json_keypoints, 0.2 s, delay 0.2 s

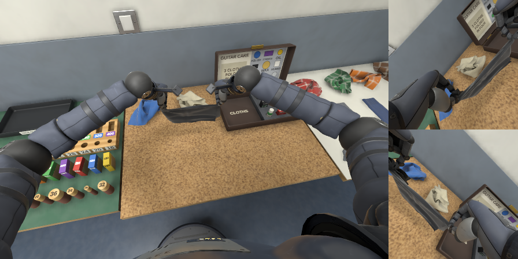R 594 -181 183, 0 1 -100, 99 17 1, 0, tips 16 41 122, 16 55 124, 7 45 63, -10 43 56, -22 42 51. L 606 45 184, 0 -1 -100, -96 27 0, 0, tips 16 -40 123, 17 -53 125, 7 -45 63, -10 -43 56, -22 -42 51. Base. Head -8 55. Camera 122 -10 691, 57 -8 -82, -14 -99 0
{"right": {"points": [593.5, -181.4, 302.6, 584.2, -182.3, 182.5, 603.9, -178.9, 182.6], "thumb": [15.6, 41.1, 122.2], "index": [16.5, 55.2, 123.6], "middle": [6.7, 44.8, 62.6], "ring": [-10.0, 43.2, 55.8], "little": [-21.8, 41.5, 51.1]}, "left": {"points": [605.5, 45.8, 303.7, 596.0, 47.9, 183.7, 615.3, 42.5, 183.8], "thumb": [15.9, -39.9, 123.3], "index": [17.1, -53.3, 124.6], "middle": [6.7, -45.0, 62.9], "ring": [-9.9, -42.7, 55.7], "little": [-21.8, -41.6, 51.0]}, "base": [0.0, 0.0, 0.000], "head": [-0.140, 0.958]}

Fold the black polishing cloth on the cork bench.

{"right": {"points": [597.3, -181.4, 300.8, 587.8, -182.6, 180.8, 607.5, -179.2, 180.8], "thumb": [19.4, 67.5, 108.8], "index": [21.4, 29.7, 110.3], "ring": [-10.2, 43.5, 55.6], "little": [-21.1, 40.7, 51.4]}, "left": {"points": [609.5, 48.0, 302.0, 599.8, 48.2, 182.0, 619.8, 47.4, 182.1], "thumb": [19.0, -69.9, 108.1], "index": [22.0, -24.6, 108.4], "ring": [-10.0, -43.0, 55.3], "little": [-21.4, -41.6, 51.1]}, "head": [-0.143, 0.957]}
